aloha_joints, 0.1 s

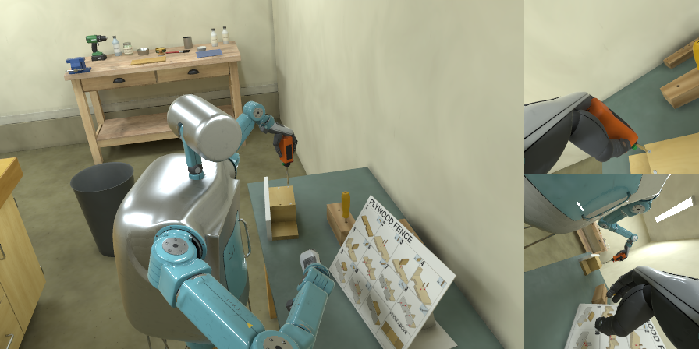R joints 78 42 -96 121 101 -18 -60, 356 31 184, 25 52 -82, -36 83 43, 40, tips 15 20 125, 21 74 125, 4 75 125. L joints -29 45 85 106 64 -94 -5, 208 670 252, 5 -2 -100, -86 -52 -3, 35, tips 22 -21 124, 20 -72 125, 4 -71 125. Torso joints 332. Base. Camera 408 -983 1055, -16 87 -47, 99 14 -8
[-0.498, 0.782, 1.475, 1.851, 1.113, -1.632, -0.094, 0.37, 0.022, -0.021, 0.124, 0.020, -0.072, 0.125, 0.004, -0.071, 0.125, 1.366, 0.733, -1.674, 2.109, 1.762, -0.311, -1.042, 0.41, 0.015, 0.020, 0.125, 0.021, 0.074, 0.125, 0.004, 0.075, 0.125, 0.332, 0.000, 0.000, 0.000]

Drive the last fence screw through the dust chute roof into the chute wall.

[-0.500, 0.794, 1.487, 1.851, 1.119, -1.644, -0.090, 0.21, 0.022, -0.046, 0.117, 0.021, -0.055, 0.121, 0.005, -0.063, 0.122, 1.364, 0.734, -1.674, 2.108, 1.764, -0.311, -1.045, 0.42, 0.015, 0.020, 0.124, 0.021, 0.075, 0.125, 0.004, 0.074, 0.125, 0.332, 0.000, 0.000, 0.000]
